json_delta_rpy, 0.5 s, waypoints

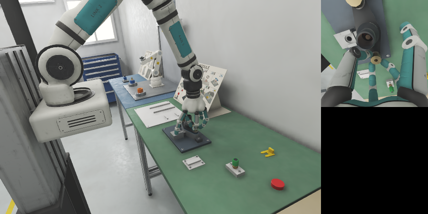R 517 46 75, 1 0 -100, 37 -93 0, 24, tips 0 -21 146, 89 -29 145, 15 18 145, -14 7 143, -89 -29 144. Base. Camera 161 -628 515, 27 88 -40, 94 -33 -11

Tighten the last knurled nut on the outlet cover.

{"arm": {"position": {"x": 2.1, "y": -1.6, "z": 0.5}, "rotation": {"roll": -0.1, "pitch": 0.1, "yaw": 32.3}, "grip": 0.19, "thumb": {"thumb_x": 0.0, "thumb_y": -3.4, "thumb_z": 0.7}, "index": {"index_x": 9.3, "index_y": -3.7, "index_z": -4.7}, "middle": {"middle_x": 0.6, "middle_y": 0.9, "middle_z": 0.9}, "ring": {"ring_x": -1.6, "ring_y": 7.3, "ring_z": 1.9}, "little": {"little_x": -9.3, "little_y": -3.0, "little_z": -4.7}}, "base": {"forward": -0.1, "left": 0.0, "turn_left": 0.0}}
